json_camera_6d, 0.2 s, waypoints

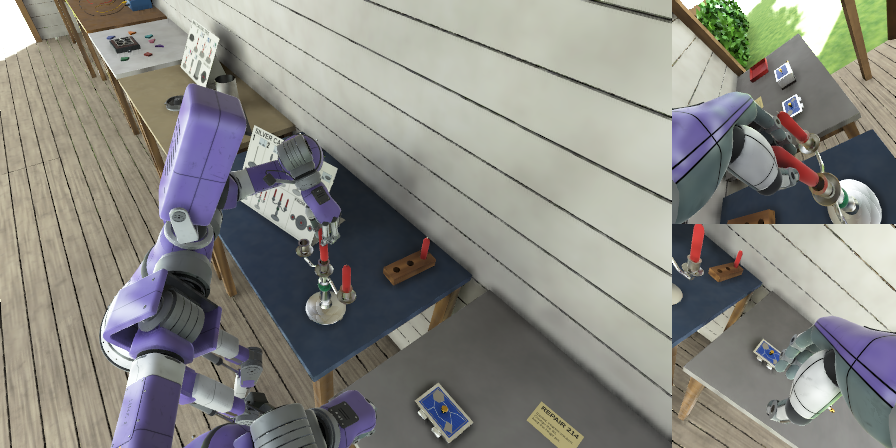R 14 343 654, 1 72 69, 77 -45 45, 35, tips 14 22 124, 24 72 125, 6 72 125, -10 40 66. L -33 33 1000, 3 73 68, -66 -50 57, 14, tips 15 -31 124, 24 -59 125, 6 -60 125, -10 -42 56. Base. Camera 1035, -1 -72 -70
{"right": {"position": [0.014, 0.343, 0.654], "rotation": [-0.637, -0.526, 0.563, 0.771, -0.448, 0.453], "gripper": 0.035, "thumb": [0.014, 0.022, 0.124], "index": [0.024, 0.072, 0.125], "middle": [0.006, 0.072, 0.125], "ring": [-0.010, 0.040, 0.066]}, "left": {"position": [-0.033, 0.033, 1.000], "rotation": [-0.755, 0.465, -0.463, -0.655, -0.498, 0.568], "gripper": 0.014, "thumb": [0.015, -0.031, 0.124], "index": [0.024, -0.059, 0.125], "middle": [0.006, -0.060, 0.125], "ring": [-0.010, -0.042, 0.056]}, "base": [0.000, 0.000, 0.000]}

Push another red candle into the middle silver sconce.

{"right": {"position": [0.014, 0.343, 0.654], "rotation": [-0.637, -0.526, 0.563, 0.771, -0.448, 0.453], "gripper": 0.035, "thumb": [0.015, 0.022, 0.124], "index": [0.024, 0.072, 0.125], "middle": [0.006, 0.072, 0.125], "ring": [-0.010, 0.041, 0.065]}, "left": {"position": [-0.035, 0.037, 1.004], "rotation": [-0.755, 0.460, -0.468, -0.656, -0.511, 0.556], "gripper": 0.000, "thumb": [0.017, -0.046, 0.119], "index": [0.022, -0.053, 0.123], "middle": [0.006, -0.053, 0.122], "ring": [-0.010, -0.041, 0.057]}, "base": [0.000, 0.000, 0.000]}
